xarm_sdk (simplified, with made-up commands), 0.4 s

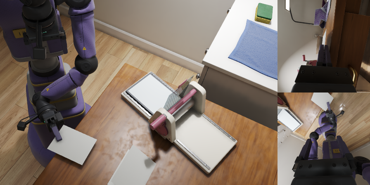R 324 50 385, 0 0 -100, 0 -100 0, 68. L 377 9 20, 97 22 0, 0 0 -100, 0. Camera 862 86 932, -54 22 -82, 29 95 6
right.set_servo_cartesian([323.6, 49.6, 384.6, -180.0, 0.1, 0.0])
right.set_gripper_position(850)
left.set_servo_cartesian([377.3, 8.8, 19.8, -89.9, 0.0, -77.1])
left.set_gripper_position(0)

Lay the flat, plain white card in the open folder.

right.set_servo_cartesian([323.6, 50.3, 384.5, -180.1, 0.1, 0.0])
left.set_servo_cartesian([367.6, 34.4, 59.8, -89.7, 0.0, -77.1])
